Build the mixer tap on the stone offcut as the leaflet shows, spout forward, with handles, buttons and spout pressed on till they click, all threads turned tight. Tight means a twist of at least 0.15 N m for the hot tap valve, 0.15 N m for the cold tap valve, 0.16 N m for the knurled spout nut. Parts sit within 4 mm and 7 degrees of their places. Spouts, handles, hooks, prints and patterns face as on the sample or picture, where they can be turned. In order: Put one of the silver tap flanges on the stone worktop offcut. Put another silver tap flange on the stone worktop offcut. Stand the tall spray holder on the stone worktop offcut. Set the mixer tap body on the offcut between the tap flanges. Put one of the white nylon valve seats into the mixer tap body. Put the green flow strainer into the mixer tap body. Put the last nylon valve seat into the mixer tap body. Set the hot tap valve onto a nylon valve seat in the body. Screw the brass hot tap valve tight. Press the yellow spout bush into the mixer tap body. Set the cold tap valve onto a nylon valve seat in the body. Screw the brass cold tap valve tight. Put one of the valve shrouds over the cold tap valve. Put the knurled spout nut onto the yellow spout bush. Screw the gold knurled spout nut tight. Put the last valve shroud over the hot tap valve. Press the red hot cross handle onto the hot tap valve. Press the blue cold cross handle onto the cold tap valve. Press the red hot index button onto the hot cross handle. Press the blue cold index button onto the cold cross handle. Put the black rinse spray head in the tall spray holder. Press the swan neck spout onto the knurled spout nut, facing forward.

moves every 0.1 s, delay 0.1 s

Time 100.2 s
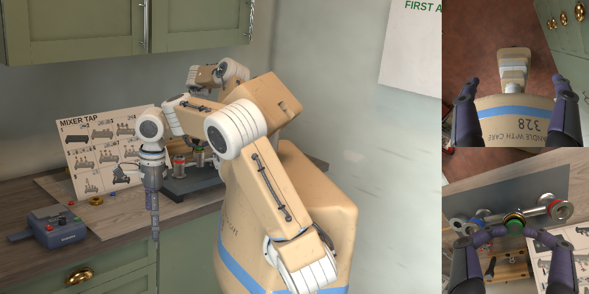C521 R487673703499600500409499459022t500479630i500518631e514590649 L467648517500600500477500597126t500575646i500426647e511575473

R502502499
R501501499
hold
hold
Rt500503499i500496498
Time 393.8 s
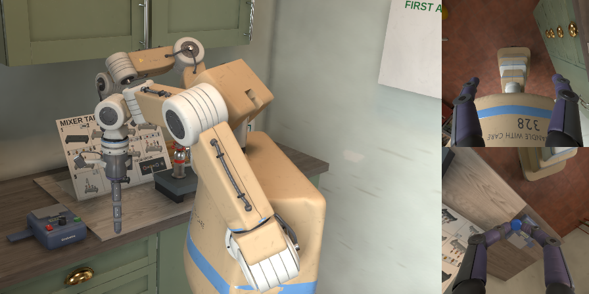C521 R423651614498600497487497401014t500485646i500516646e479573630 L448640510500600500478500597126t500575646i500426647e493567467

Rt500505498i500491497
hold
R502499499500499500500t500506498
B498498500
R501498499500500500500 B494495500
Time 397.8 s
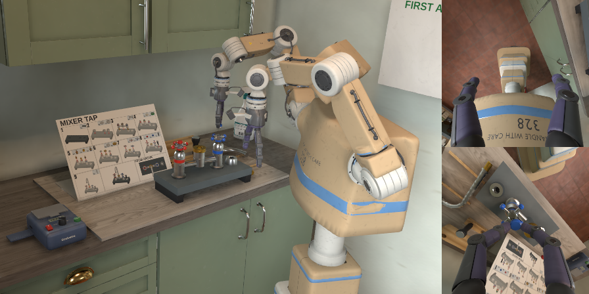C521 R506651715499600497487497401016t500484646i500516646e562573730 L531640611500600500478500597126t500575646i500426647e576567567

hold
hold
R501501500501500500500
R501505501502500499500
R501506502502499499500
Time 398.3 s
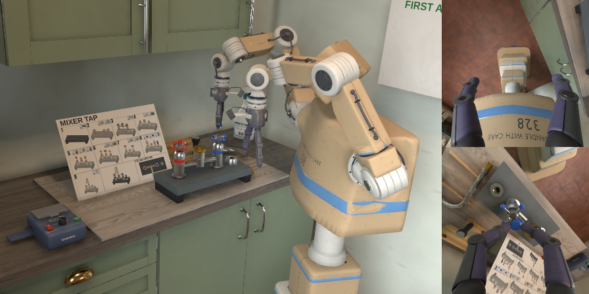C521 R506652715499600498487497401016t500484646i500516646e561573730 L531640611500600500478500597126t500575646i500426647e576567567

R501505502502499500500e494504502
R502502501e495504503
R502499500501500500500e497502501
hold
L502499499
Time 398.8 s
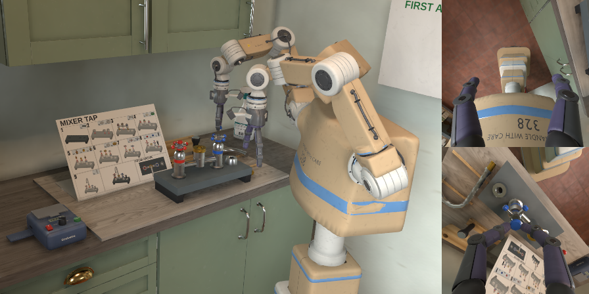C521 R506654716500600500488500401016t500484646i500516646e560574731 L531640611500600500478500597126t500575646i500426647e576567567

hold
hold
R502500499
R502502499
R501503499
R501503500
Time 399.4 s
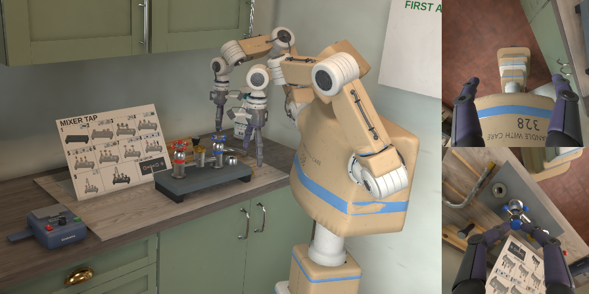C521 R506655716500600500488500401016t500484646i500516646e559574731 L531640611500600500478500597126t500575646i500426647e576567567

R501503500
R502504500
R502504499
R501504499
R501503499
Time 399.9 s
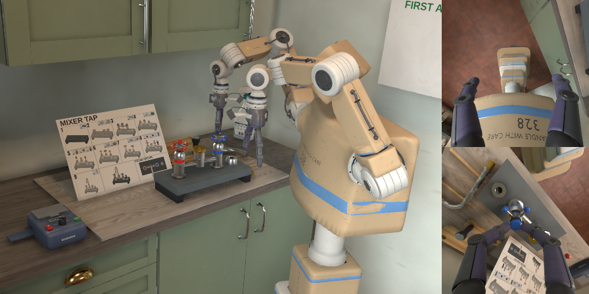C521 R506658716500600500488500401016t500484646i500516646e559576732 L531640611500600500478500597126t500575646i500426647e576567567

R502503499
R502503499
R501503499
R501502499
hold
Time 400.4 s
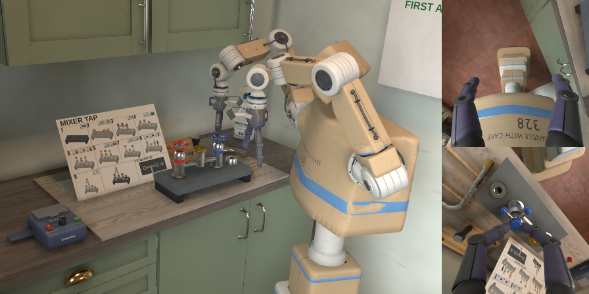C521 R505661716500600500488500401016t500484646i500516646e558577733 L531640611500600500478500597126t500575646i500426647e576567567

R502499499
hold
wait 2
Rt500505499i500493498
Rt500502499i500498499
Rt500499500i500501500
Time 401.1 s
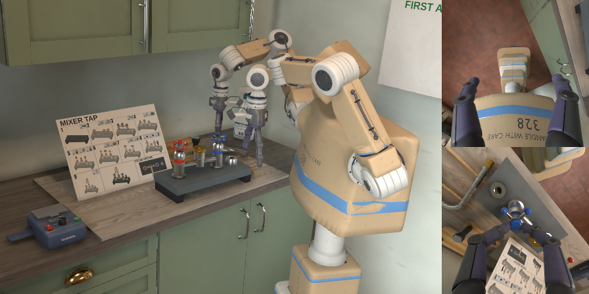C521 R505661716500600500488500401016t500484646i500517646e558577733 L531640611500600500478500597126t500575646i500426647e576567567

Rt500497500i500503500
Rt500496500i500504500
hold
Rt500497500i500501500
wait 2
R502495499
R503491499
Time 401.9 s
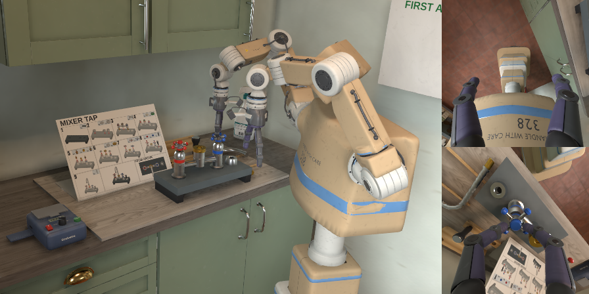C521 R506661716500600500488500401026t500478646i500521647e558577733 L531640611500600500478500597126t500575646i500426647e576567567

R504489499
R504490499
R503493499
hold
hold
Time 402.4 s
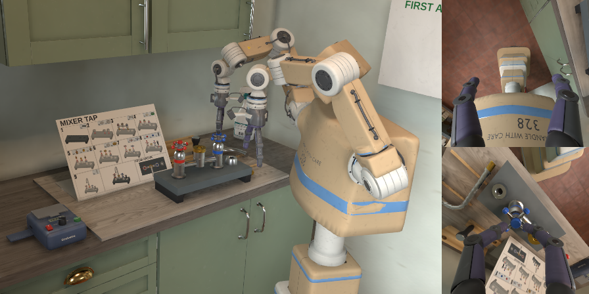C521 R507657716500600500488500401026t500478646i500521647e559575732 L531640611500600500478500597126t500575646i500426647e576567567

R501499499t500506500i500495500
hold
Rt500506500i500495500
R502499499t500506500i500495500
Rt500506500i500495500
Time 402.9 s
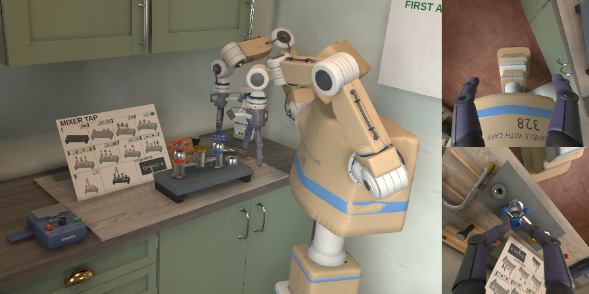C521 R506657716500600500488500401014t500485646i500516647e559575732 L531640611500600500478500597126t500575646i500426647e576567567

Rt500506500i500495500
Rt500506500i500495500
Rt500506500i500495500
Ri500495500
R501499499t500501500i500497500
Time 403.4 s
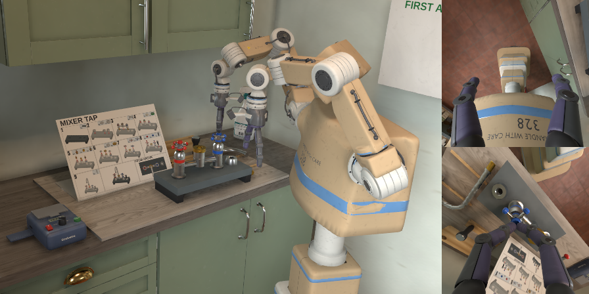C521 R506657716500600500488500401000t500494647i500509647e559575732 L531640611500600500478500597126t500575646i500426647e576567567

Rt500511494i500484492
Rt500507497i500490496
R502499499t500504498i500495498
R502500499i500495498
Rt500503498
R502502499t500518490i500474485
R501505499t500531478i500457466
R501507500t500538470i500450452
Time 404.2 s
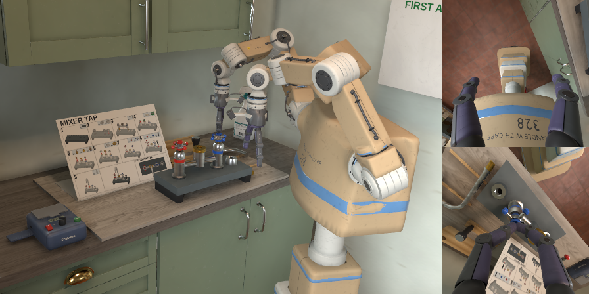C521 R506658716500600500488500401000t500496645i500506646e559576733 L531640611500600500478500597126t500575646i500426647e576567567

R502508500
R502508500t500536471i500451453
Ri500451454
hold
Rt500535472
hold
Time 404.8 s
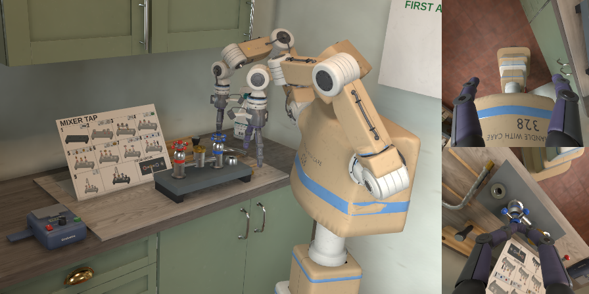C521 R506658716499600500488500401000t500497644i500506645e559576733 L531640611500600500478500597126t500575646i500426647e576567568

R502505500
R502502500
R502499500
R502496500
R502492500500500500500
R502488498t500534473i500451455
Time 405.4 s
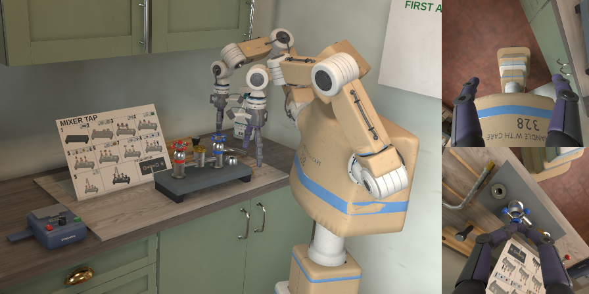C521 R506658716500600500488500401000t500497644i500506645e559576733 L531640612500600500478500597126t500575646i500426647e576567568

R500484496499498501500t500521485i500465473
R496482494499496501500t500489499i500500496
R489489489498492502500t500466502i500530501
R483498484498488502500t500467502i500535502e484503495
R480506483498486502500t500475502i500530503e479508498
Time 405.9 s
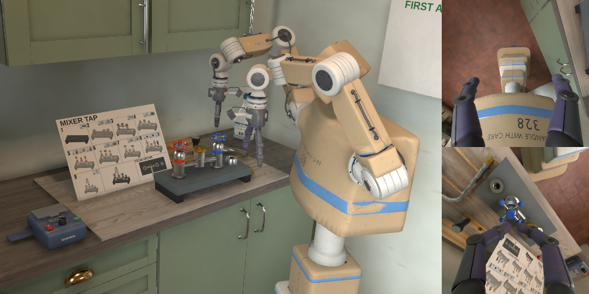C521 R503652713498600497497497400025t500476646i500518645e559573729 L531640611500600500478500597126t500575646i500426647e576567567

R480510484499485502500e478508497
R482514485500484502500t500496500e476510497
R484518486501483501500e475511495
R486520487502484499500e473513493
R488520489503487499500e475511491
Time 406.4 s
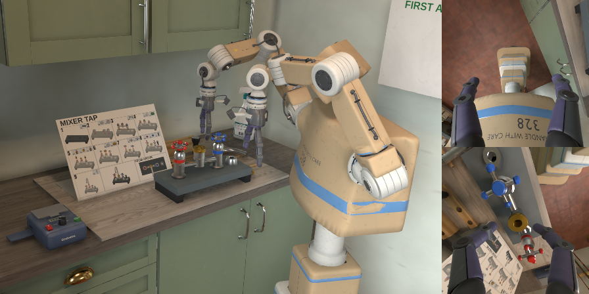C521 R492660705498600497526497404063t500459646i500539647e547577727 L531640611500600500478500597126t500575646i500426647e576567567

R492518492502491499500e480510493
R497513496501495499500e487509497
R500507499501497500500e493506500
R501501499
hold
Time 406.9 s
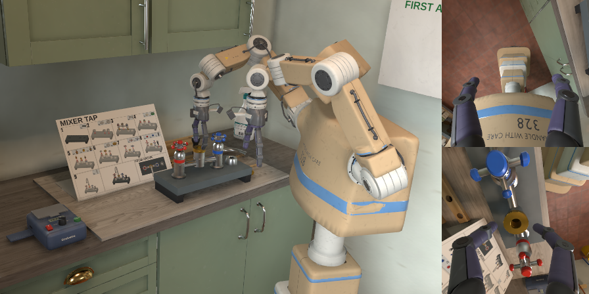C521 R489668703500600500539500408063t500459646i500540647e538582724 L531640611500600500478500597126t500575646i500426647e576567567

hold
R502503499
R502509499
R502515499
R501519499
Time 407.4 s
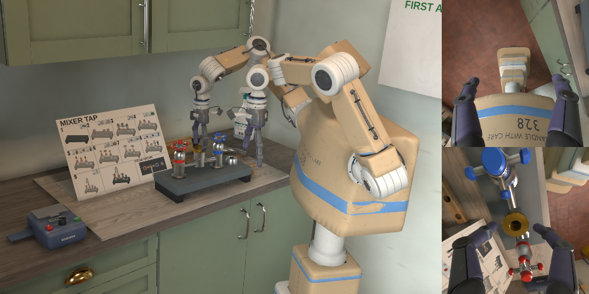C521 R489671702500600500538500408063t500459646i500540647e537583724 L531640611500600500478500597126t500575646i500426647e576567567

R501520499
R502519499
R502516499
R502511499t500505500i500495500
R501505499
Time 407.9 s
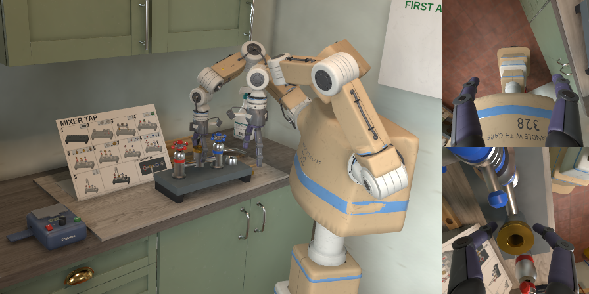C521 R489681702500600500539500408063t500460646i500539647e534588726 L531640611500600500478500597126t500575646i500426647e576567567

R501501499500501501500t500505500i500495500
Rt500505500i500495500
Rt500505500i500495500
Rt500505500i500495500
Rt500506500i500495500
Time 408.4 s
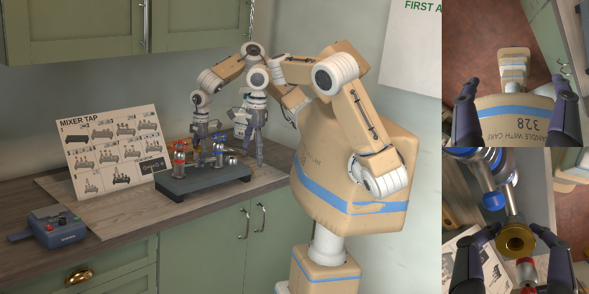C521 R488682702500600500538500407047t500468646i500532647e533589726 L531640611500600500478500597126t500575646i500426647e576567567

Rt500506500i500495500
R502498499t500506500i500494500
R502495499t500507498i500490497
R502494499500499500500t500519493i500472490
R501495498500498500500t500530486i500458479
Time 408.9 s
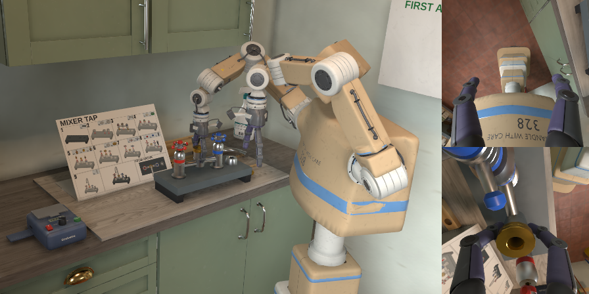C521 R488682702500600500538500407039t500472647i500528647e534588726 L531640611500600500478500597126t500575646i500426647e576567567

R500496497500498500500t500533485i500455476
R501498497i500454475
R501500498t500533485
hold
Ri500455476
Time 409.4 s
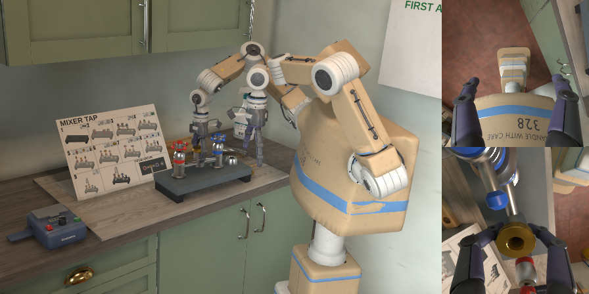C521 R488682702500600500540500408036t500474646i500527646e533588726 L531640611500600500478500597126t500575646i500426647e576567567

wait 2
Rt500524491i500466486
Rt500507498i500489497
Rt500499500i500501500
Rt500497500i500503500
Rt500495500i500505500
Rt500487500i500513500
Rt500488500i500511500
Rt500493500i500507500
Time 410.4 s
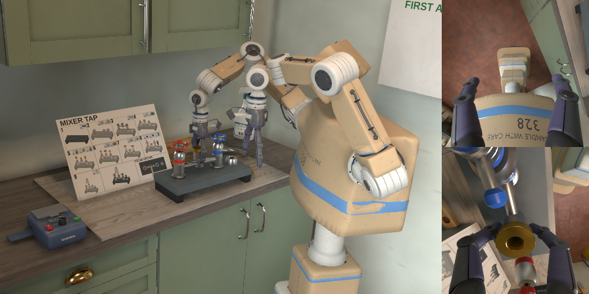C521 R488682702500600500540500408050t500466646i500533647e533589726 L531640611500600500478500597126t500575646i500426647e576567567

hold
hold
R502497499
R502492499
R502484499
R501472499
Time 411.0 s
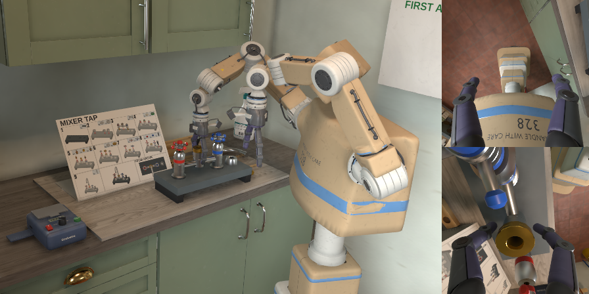C521 R488681702500600500540500408064t500459646i500540647e534588726 L531640611500600500478500597126t500575646i500426647e576567567

R501462501t500505500i500495500
R500458508501500502500
R496460518501501503500t500505500i500495500
R490476531501503503500t500505499i500493499
R484494540502504504500t500514497i500480495
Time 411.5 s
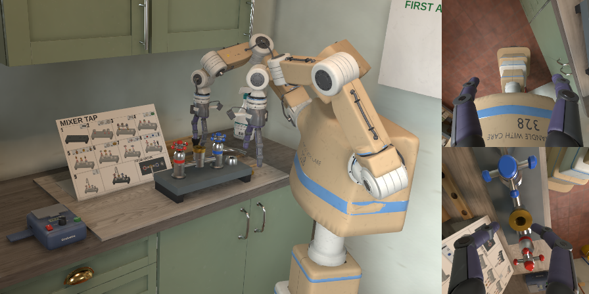C521 R487663706497600500539501408055t500464646i500536647e541580724 L531640611500600500478500597126t500575646i500426647e576567567

R480511542502504505500t500506499i500492499
R479520540502504505500t500496501i500505501
R480524537502504504500
R481526536502504503500
R484527539501504501500
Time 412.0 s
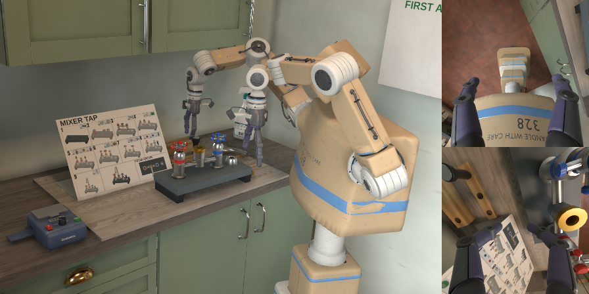C521 R476669728490599503532506405047t500467646i500530646e538586728 L531640611500600500478500597126t500575646i500426647e576567567

R488524542500505500500
R497517545499505499500
R506509547499504498500
R515500546499504497500
R522493543499504497500
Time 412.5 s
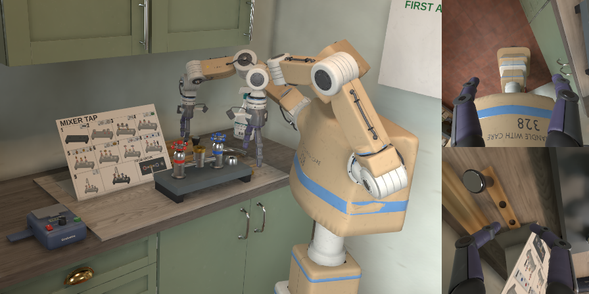C521 R471680752493600502524503403051t500465646i500533646e530597729 L531640611500600500478500597126t500575646i500426647e576567567

R525491538499503497500
R523493531499502496500
R518498521
R511503510501501498500
hold
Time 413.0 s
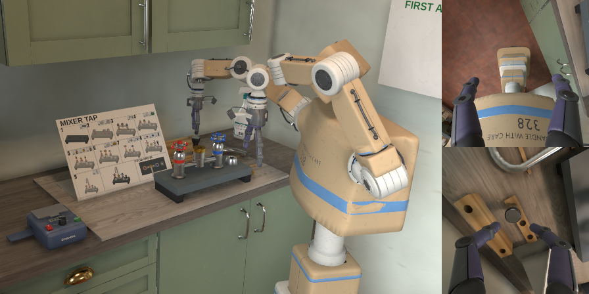C521 R482678771499600499520499402051t500465646i500533646e529602731 L531640611500600500478500597126t500575646i500426647e576567567

R503500499
hold
hold
R502503499
R502509499t500504500i500497500
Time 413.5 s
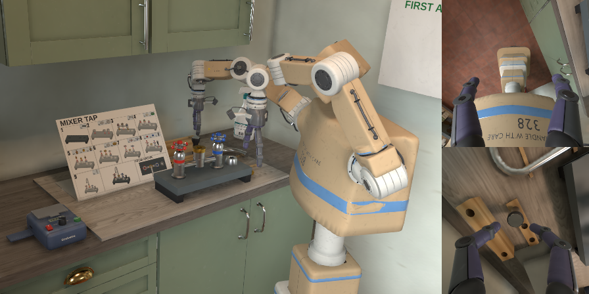C521 R483679772500600500519500402051t500465646i500533646e529603732 L531640611500600500478500597126t500575646i500426647e576567567

R503515499t500504499i500494499
R503517499t500503500i500497500
R502516498t500505499i500493499
R502511498t500500501i500500501
R502505498i500501501
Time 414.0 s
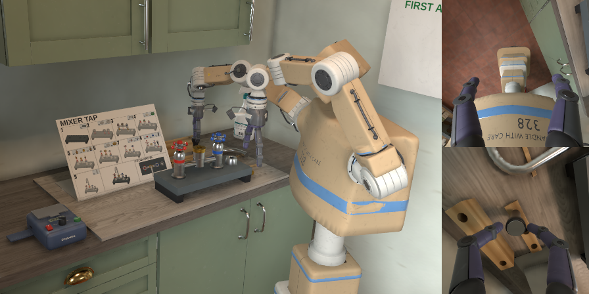C521 R483688772500600500519500402040t500471645i500527646e529606734 L531640611500600500478500597126t500575646i500426647e576567567

Rt500499501i500503501
hold
Rt500506500i500495500
hold
Rt500506500i500495500
Ri500498500
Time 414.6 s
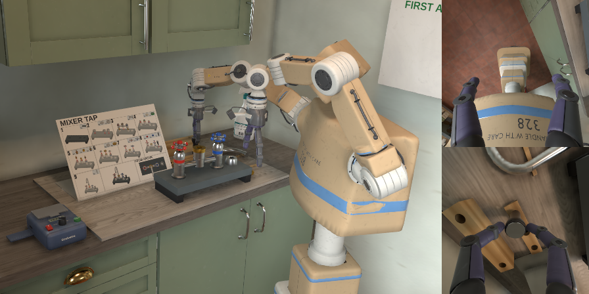C521 R483689772500600500519500402036t500474646i500526647e530607734 L531640611500600500478500597126t500575646i500426647e576567567

Rt500506498i500491498
Rt500511496i500482494
Rt500516494i500476491
hold
Ri500476492
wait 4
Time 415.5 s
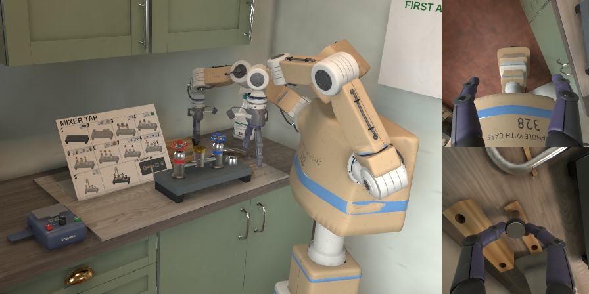C521 R483689772500600500519500402031t500476646i500524647e530607734 L531640611500600500478500597126t500575646i500426647e576567567

R503497499
hold
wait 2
R502492498
R502486498
R503479498
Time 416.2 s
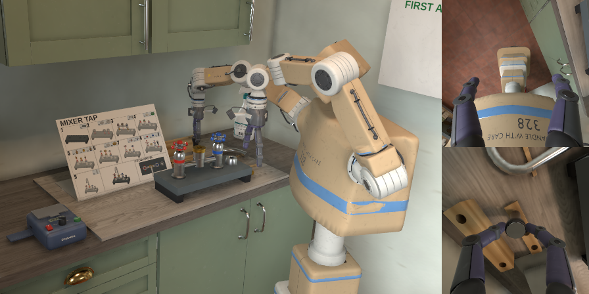C521 R483688772500600500519500402031t500476646i500524647e530606734 L531640611500600500478500597126t500575646i500426647e576567567

R505476496502500499500
R513481485507501496500
R524489473512501493500e515475500
R533493466515500492500e521476504
R538494466516500492500e519478501
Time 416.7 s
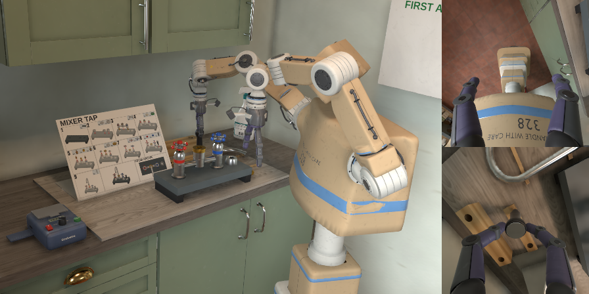C521 R488679767505599510518509402031t500476646i500524647e534596733 L531640611500600500478500597126t500575646i500426647e576567567

R539487468513501493500e517475494
R538478470508501495500e519474492
R535472469502501498500e525473494
R532471468496501501500e532475497
R530472465490502504500e540482505
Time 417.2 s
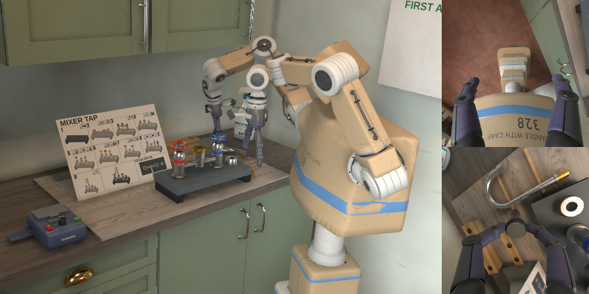C521 R507671751513595529519526405031t500476646i500524647e548582733 L531640611500600500478500597126t500575646i500426647e576567567

R526476463486502506500e543493513
R523480462484501507500e543496512
R520487464484501506500e538501510
R514496474488501504500e524507511
R507503485493500502500e510509511
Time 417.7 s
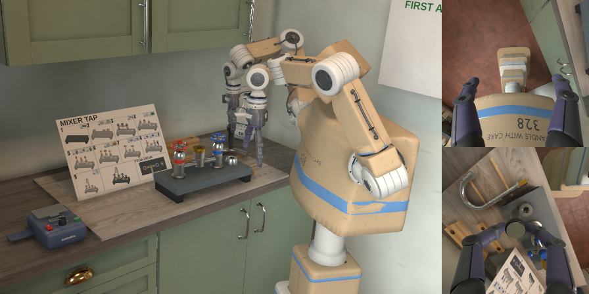C521 R520660732502600506516506401031t500476646i500524647e571577737 L531640611500600500478500597126t500575646i500426647e576567567

Re503506507
R501500497
R502499498499500500500
hold
hold
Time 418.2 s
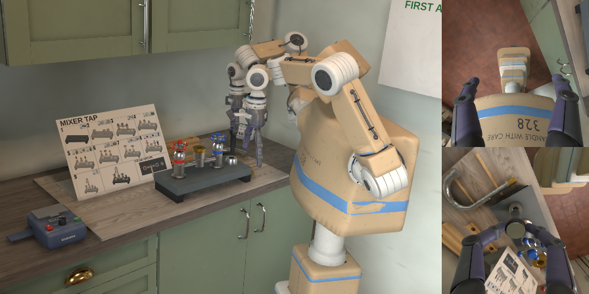C521 R521661728500600500515500401031t500476646i500524647e574579740 L531640611500600500478500597126t500575646i500426647e576567567

hold
hold
hold
R500498499
hold
R501499500
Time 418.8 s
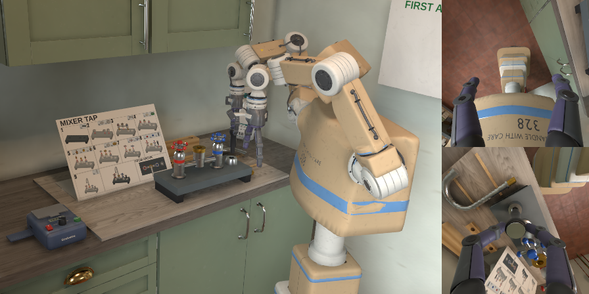C521 R521661728500600499515499401031t500476646i500524647e574579740 L531640611500600500478500597126t500575646i500426647e576567567

hold
hold
hold
R501499498
R501501498
R502503499500500501500
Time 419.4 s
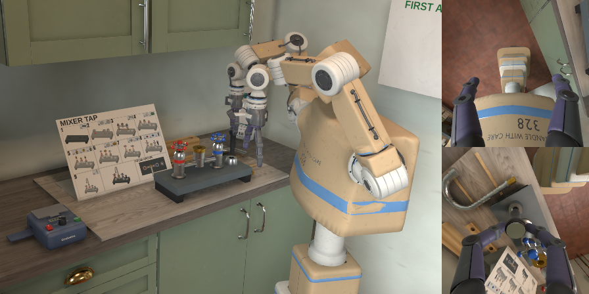C521 R521662728500600499515499401031t500476646i500524647e574579741 L531640611500600500478500597126t500575646i500426647e576567567

R502504499
R502503499
R502504499
R501504499
R501504499
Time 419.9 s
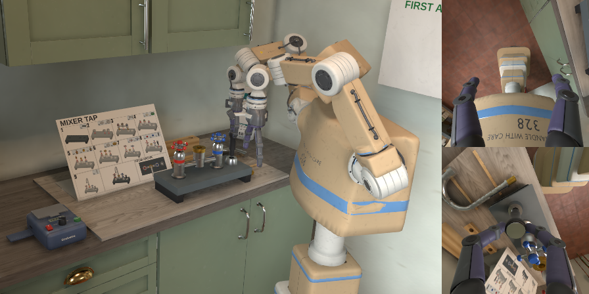C521 R521665728499600499516499401031t500476646i500524647e574581742 L531640611500600500478500597126t500575646i500426647e576567567

R501503499
R502503499
R502504499
R501504499
R501504499
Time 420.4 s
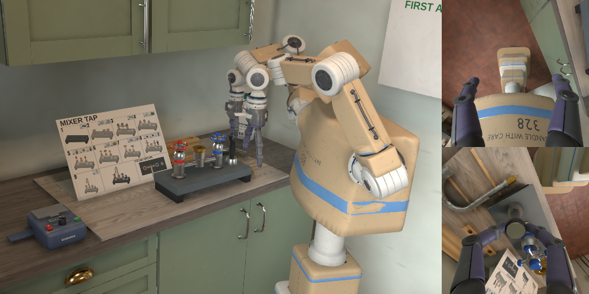C521 R521668728499600499515499401031t500476646i500524647e573583743 L531640611500600500478500597126t500575646i500426647e576567567

R502503499
R502503499
R501503499
R501504499
R501504499
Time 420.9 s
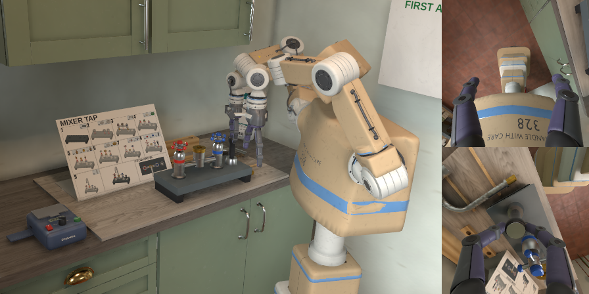C521 R521671728499600499516500401031t500476646i500524647e572584744 L531640611500600500478500597126t500575646i500426647e576567567

R502504499
R502504499i500476491
R501503499
R501502499
R501501499
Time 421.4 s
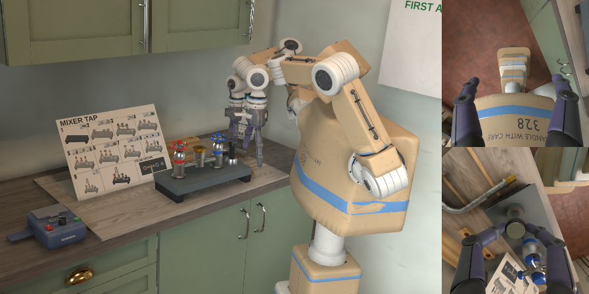C521 R521674728499600499515499401031t500476646i500524647e571586745 L531640611500600500478500597126t500575646i500426647e576567567

R502501499
hold
R501498499
hold
hold
hold
